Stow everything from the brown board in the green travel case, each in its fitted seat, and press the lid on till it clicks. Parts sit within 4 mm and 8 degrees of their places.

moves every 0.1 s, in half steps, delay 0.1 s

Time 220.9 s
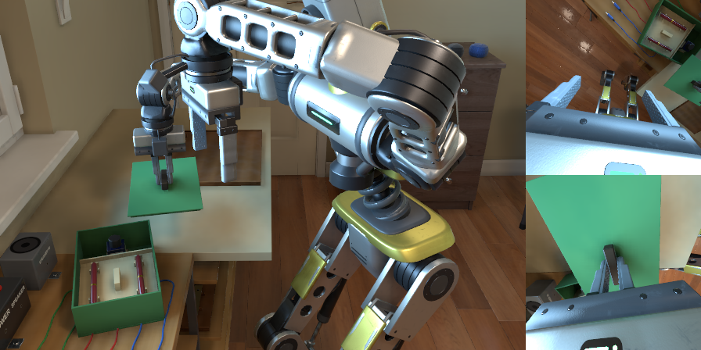C527 R439642514500600501598500518016e457595586 L479585425500600500457500590110e539543387

R463498394498494502500
R465500392498494502500
R463504392498494502500
R463508394500494500500
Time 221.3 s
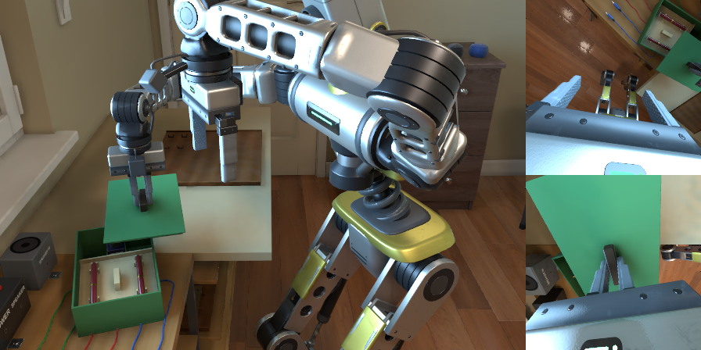C527 R431642490500600500598500522016e445596564 L479585425500600500457500590110e539544387

R463512396500494500500
R465520404498494502500
R472528417498494502500
R479534446
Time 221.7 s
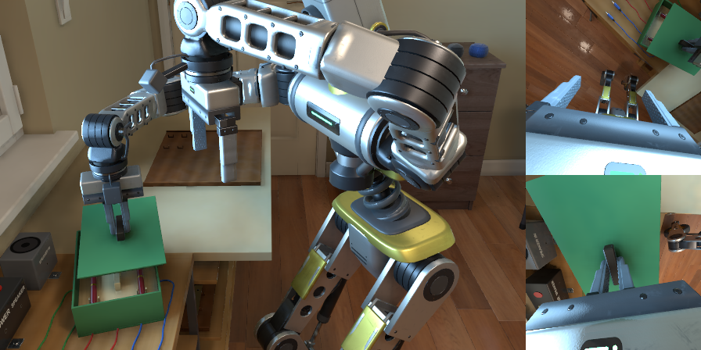C527 R424646469500600500597500526016e441597540 L479585425500600500457500590110e539544387

R490534474
R495524493
R498510500
hold
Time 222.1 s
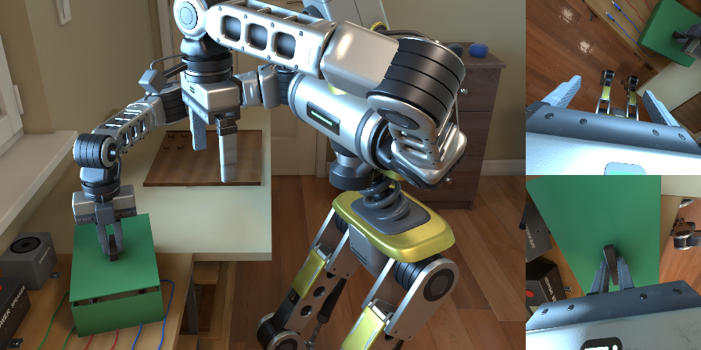C527 R422652463500600500596500527016e442600532 L479585425500600500457500590110e539544387

hold
hold
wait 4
R500504500
R500508500
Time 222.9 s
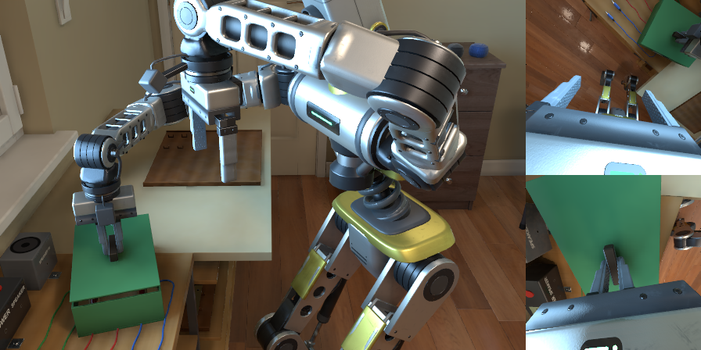C527 R422652463500600500596500527016e442600533 L479585425500600500457500590110e539544387

R500510500
R500510500
R500510500
R500510500
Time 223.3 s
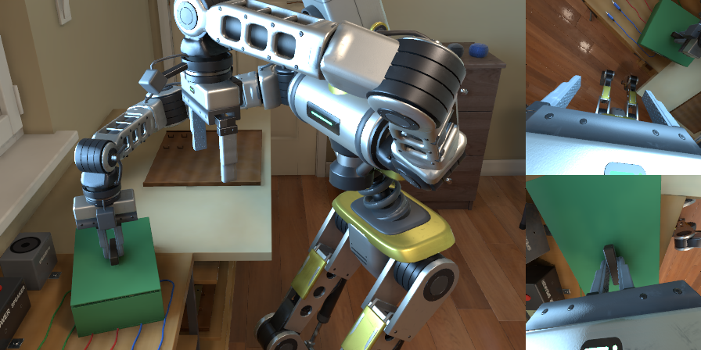C527 R422655463500600500596500527016e442601533 L479585425500600500457500590110e539544387

R500512500
R500520500
R500526500
R500534500
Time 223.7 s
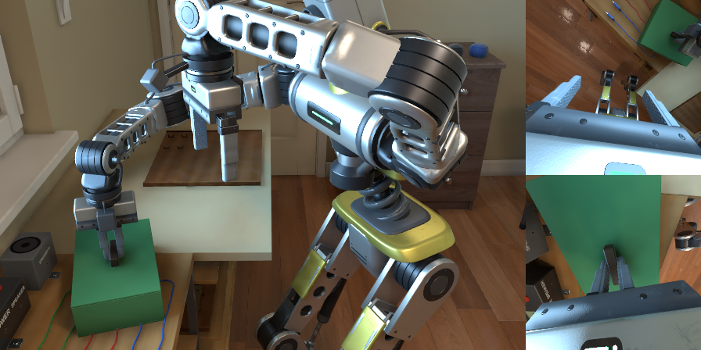C527 R422655464500600500596500527016e442602533 L479585425500600500457500590110e539544387

hold
R500532500
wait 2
R500516500
R500502500
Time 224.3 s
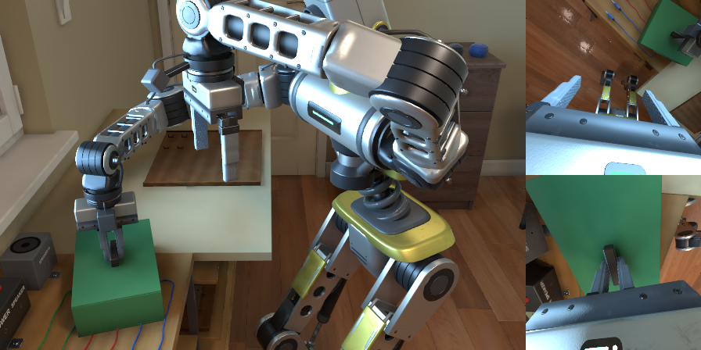C527 R422656463500600500596501527016e442602533 L479585425500600500457500590110e539544387

R500494500
R500490500
hold
hold
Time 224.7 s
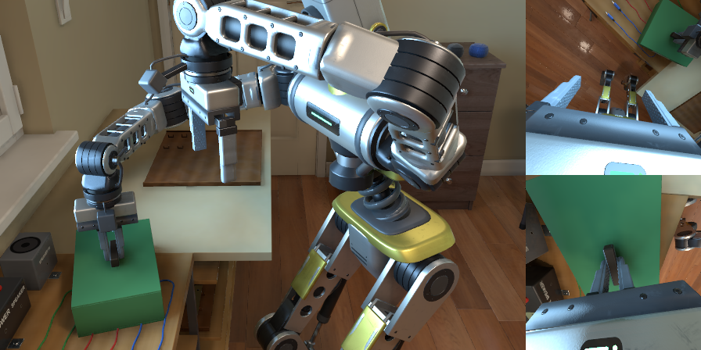C527 R422656463500600500596500527016e442602533 L478585425500600500457500590110e539544387

hold
R500490500500500500529
hold
hold
hold
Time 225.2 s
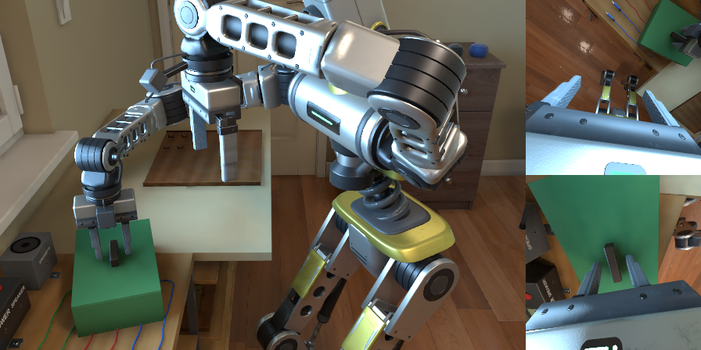C527 R422654463500600499596500527045e442601533 L479585425500600500457500590110e539543387

R500494500
R500472500
R500446500
R502422500
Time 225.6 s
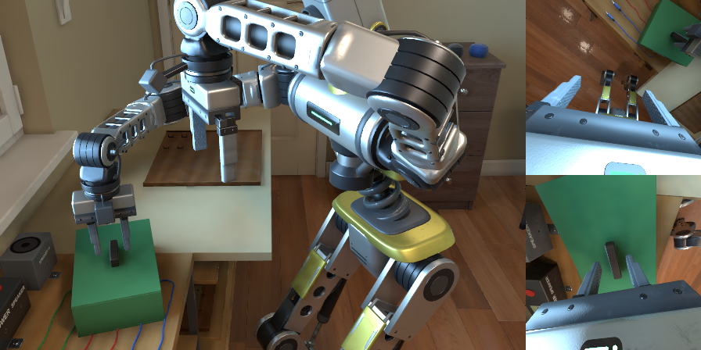C527 R421650463500600500596500527045e442600533 L479585425500600500457500590110e539544387

R500412500
R500416500
R500432500
R500450498
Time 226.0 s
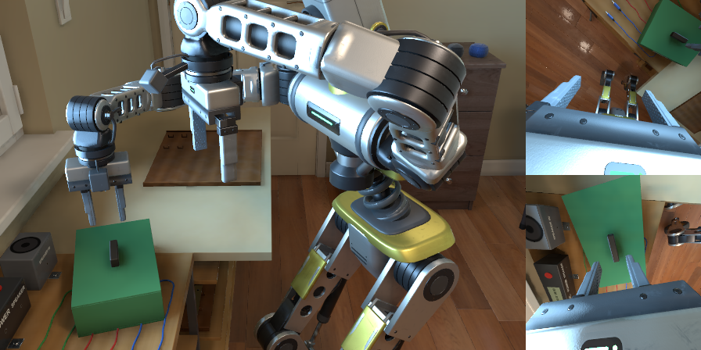C527 R422634464500600500596500527045e441592532 L479585425500600500457500590110e539544387

R500472500
hold
R500498500
hold
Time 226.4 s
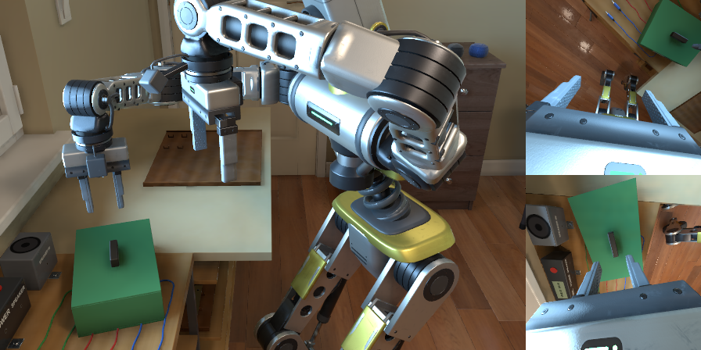C527 R422627463500600500596500527045e442588531 L479585425500600500457500590110e539544387

hold
hold
hold
hold
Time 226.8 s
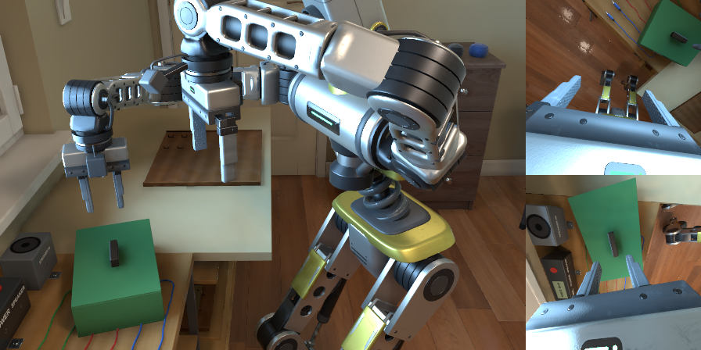C527 R422627463500600500596500527045e442588531 L479585425500600500457500590110e539544387

hold
hold
hold
hold
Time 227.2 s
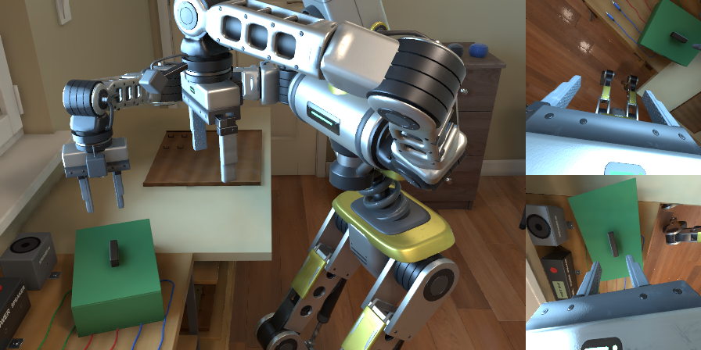C527 R422627463500600500596500527045e442588531 L479585425500600500457500590110e539544387

done
